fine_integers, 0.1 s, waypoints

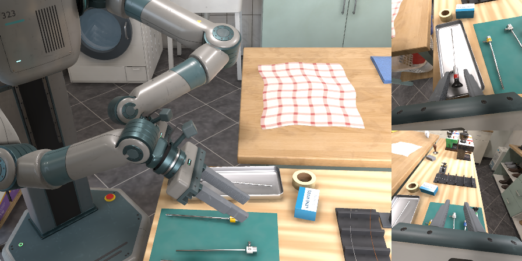R 844 104 141, 57 54 -62, 69 -73 0, 42. L 590 164 26, 42 42 -80, 70 -71 0, 42. Camera 1357 -388 827, -66 49 -57, 63 78 -5
84405,10353,14052,-23840,-9490,-11631,4197,59027,16390,2586,-25630,-10523,-8515,4188

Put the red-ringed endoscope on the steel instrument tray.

84408,10314,14055,-23831,-9522,-11605,4197,57324,14626,9120,-25579,-10465,-8551,4188
